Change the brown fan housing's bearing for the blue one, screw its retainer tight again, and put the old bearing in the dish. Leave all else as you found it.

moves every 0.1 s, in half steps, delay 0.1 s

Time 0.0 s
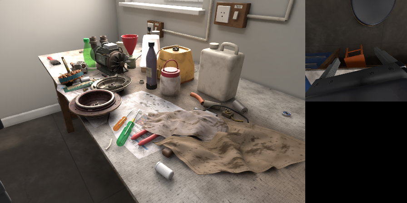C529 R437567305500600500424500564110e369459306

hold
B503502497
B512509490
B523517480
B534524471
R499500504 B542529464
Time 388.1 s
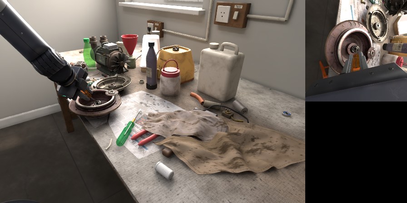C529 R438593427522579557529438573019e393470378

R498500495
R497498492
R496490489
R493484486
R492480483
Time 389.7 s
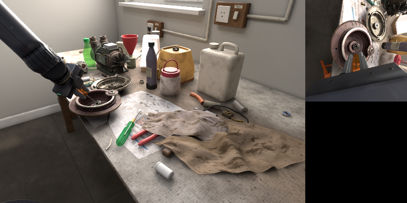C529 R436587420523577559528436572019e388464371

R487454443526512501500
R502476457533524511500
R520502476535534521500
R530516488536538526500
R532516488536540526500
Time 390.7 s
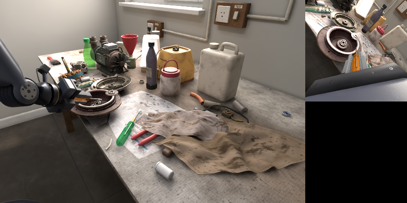C529 R445585407544547577573432500019e403474360

R531516486535540525500
R532518484536540526500
R532518484536538526500
R530518483536538528500
R530518483536540528500
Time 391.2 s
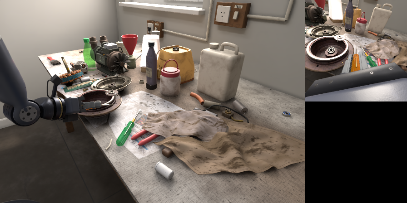C529 R454590403562534571578460452019e413485361

R530522483536540523500
R525528483537536520500
R516542485535526505500
R508554488532516488500
R499558493525508479500
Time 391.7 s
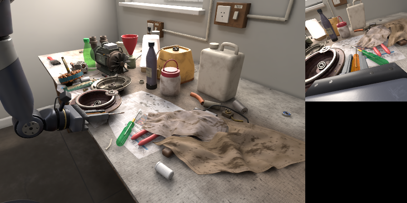C529 R461598399577525558561496421019e421499365

R494552495520502476500
R491542496514500480500
R493532497510500487500
R495520497
R496512498501500498517
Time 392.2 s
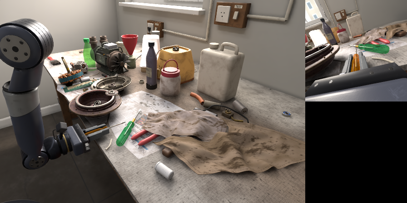C529 R460611397581501558558500419019e430528366

R498506499
hold
hold
hold
hold
R494478495499500502507
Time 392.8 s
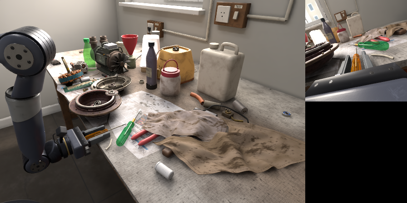C529 R460613397581500558558500419036e431531365

R489454490496500505508
R487442490486500520500
R487442490475500535500
R486442491469498543500
R484448497465498546500
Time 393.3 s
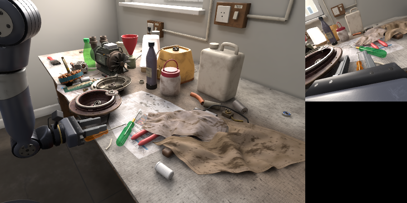C529 R457600395579522557558500419044e421499363

R481454507464496543500
R478464518465492541500
R477472536463486538500
R476480546462482535500
R482490544469482528500
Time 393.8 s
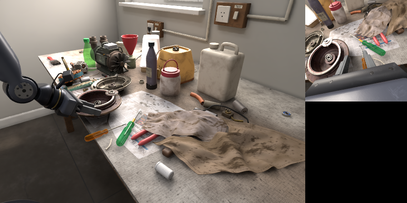C529 R453591399561563548564497423044e398471367

R488494536475486519500
R489498528482490514500
R493498521487492509500
R494500517489494508500
R494500517492494507500
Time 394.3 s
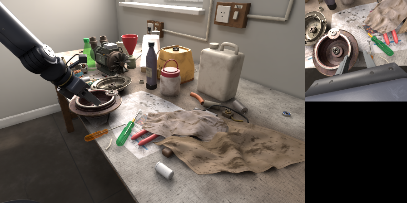C529 R449589409543582539574493433044e388465372

R492500516492494507500
R492498516492494507500
R494498517489492508500
R492498523486490511504
R488498536482486516500
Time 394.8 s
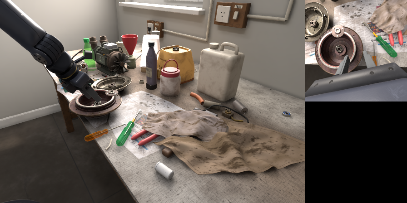C529 R448588414535587534578493438044e387465375

R485494546475484519497
R483492556468480525500
R480494566462474529500
R483514560463476527500
R485538546472482522500
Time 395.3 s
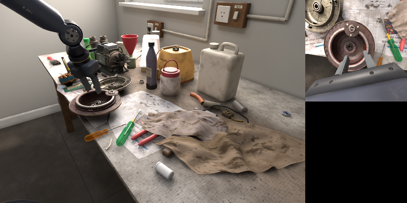C529 R444587428511598513589496455045e388470386

R490546526485490513500
R496542509496496505504
R497526501
R498508499
R499500497500500500497
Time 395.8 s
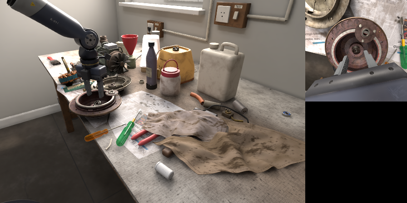C529 R442597435500600500593500464049e394480396

R499498497
hold
hold
hold
hold
R498516499
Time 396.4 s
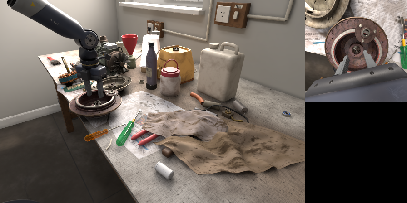C529 R442598435500600500593500464046e394480397

R500532500500500500496
R500538500
R501534498
R501526498
R501516498
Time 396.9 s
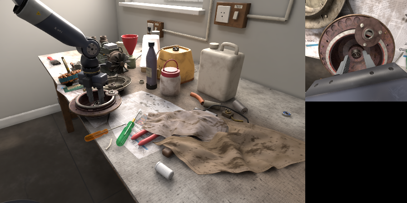C529 R442606435500600500593500464042e397485399

R499510497
R499508497
hold
hold
R498500499501500498497
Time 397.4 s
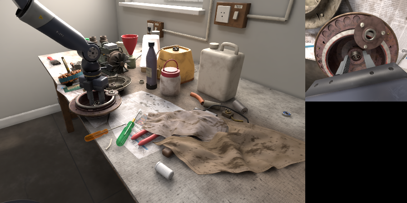C529 R442609435500600500593500464042e398487400

hold
R499498497500500500497
R499498497500500500497
R499498497500500500497
R498498499500500500497
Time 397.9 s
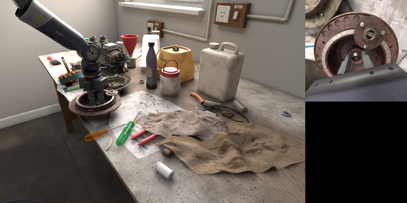C529 R442609435500600500593500464034e398487400

R500498500500500500497
R498498499500500500497
R499498497500500500497
R499498497500500500497
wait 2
R499488497
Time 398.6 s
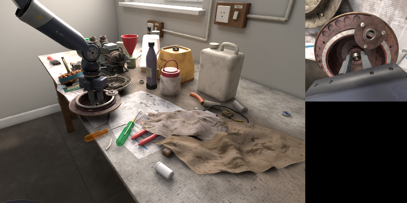C529 R442609435500600500593500464030e398487400

R499472497502500501497
R501450498
R501432498
R505418489500502500500
R514414474500506500500
